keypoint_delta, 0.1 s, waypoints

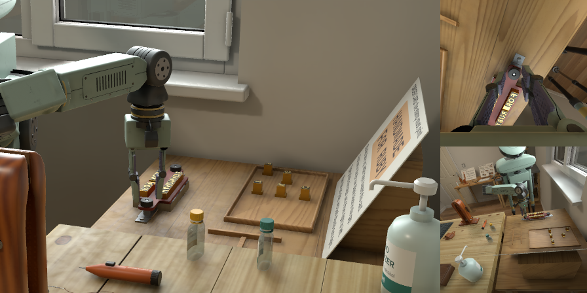R -122 529 1339, 0 100 0, -98 0 -18, 32. Base. Camera 585, 1 31 95, 100 -4 0

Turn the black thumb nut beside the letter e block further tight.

R500490501499500498499500497 B500500500
